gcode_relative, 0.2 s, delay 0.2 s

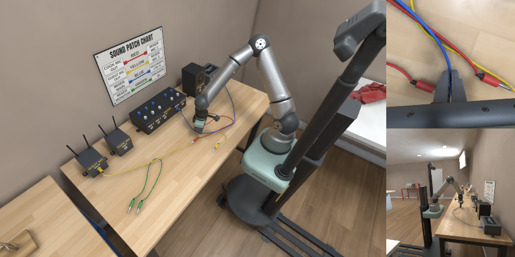R 413 183 13, 0 0 -100, -38 92 0, 3. Base. Camera -26 799 878, 42 -52 -74, -77 -63 1

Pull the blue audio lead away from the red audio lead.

G91 G1 X2.6 Y11.1 Z11.0 A0.0 B0.0 C0.0 S0.4
